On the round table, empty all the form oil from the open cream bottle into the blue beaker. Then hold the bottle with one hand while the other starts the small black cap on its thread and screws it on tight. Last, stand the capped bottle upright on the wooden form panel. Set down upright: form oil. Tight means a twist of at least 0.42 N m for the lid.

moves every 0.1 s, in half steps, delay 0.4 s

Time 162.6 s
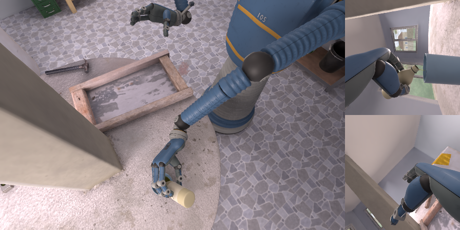C565 R466665460471483406412466533154t526483696i537667699m507668700r478668694e494623585 L492720261526533409579547539057t528469698i537386700m507385699r478389693e577633363

L506496501
hold
hold
hold
hold
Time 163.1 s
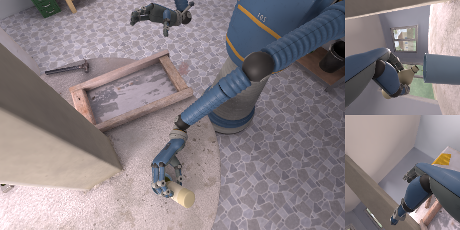C565 R466665460471483406412466533154t526483696i537667699m507668700r478668694e494623585 L492720261526533409579547539057t528469698i537386700m507385699r478389693e577633363

hold
hold
hold
hold
hold
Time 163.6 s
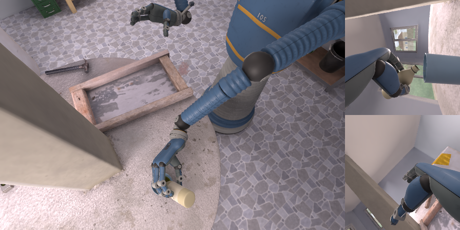C565 R466665460471483406412466533154t526483696i537667699m507668700r478668694e494623585 L492720261526533409579547539057t528469698i537386700m507385699r478389693e577633363

hold
hold
hold
hold
R509504491t500505502i500495501m500494500r500494500 L507498499503500504500
